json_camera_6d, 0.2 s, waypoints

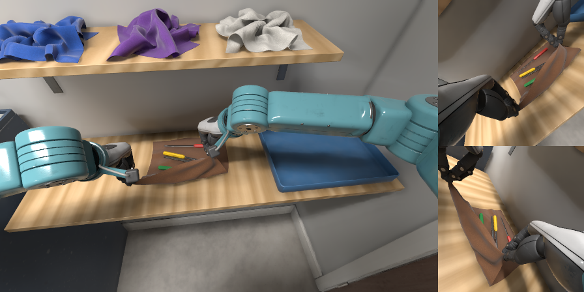R -19 16 545, 1 68 73, -61 -58 54, 0, tips 14 44 125, 22 51 126, 4 50 125. L -210 78 470, 0 71 71, 12 70 -70, 0, tips 12 -42 125, 21 -45 124, 7 -50 127. Base. Camera 490, 0 -67 -74
{"right": {"position": [-0.019, 0.016, 0.545], "rotation": [-0.793, 0.451, -0.408, -0.609, -0.580, 0.542], "gripper": 0.000, "thumb": [0.014, 0.044, 0.125], "index": [0.022, 0.051, 0.126], "middle": [0.004, 0.050, 0.125]}, "left": {"position": [-0.210, 0.078, 0.470], "rotation": [0.993, -0.085, 0.079, 0.116, 0.702, -0.702], "gripper": 0.000, "thumb": [0.012, -0.042, 0.125], "index": [0.021, -0.045, 0.124], "middle": [0.007, -0.050, 0.127]}, "base": [0.000, 0.000, 0.000]}

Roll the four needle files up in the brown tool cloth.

{"right": {"position": [-0.006, 0.028, 0.532], "rotation": [-0.843, 0.397, -0.364, -0.538, -0.604, 0.588], "gripper": 0.000, "thumb": [0.018, 0.071, 0.113], "index": [0.019, 0.032, 0.116], "middle": [0.005, 0.041, 0.121]}, "left": {"position": [-0.209, 0.084, 0.473], "rotation": [0.993, -0.084, 0.081, 0.116, 0.689, -0.716], "gripper": 0.000, "thumb": [0.018, -0.070, 0.112], "index": [0.019, -0.031, 0.117], "middle": [0.005, -0.039, 0.121]}, "base": [0.000, 0.000, 0.000]}
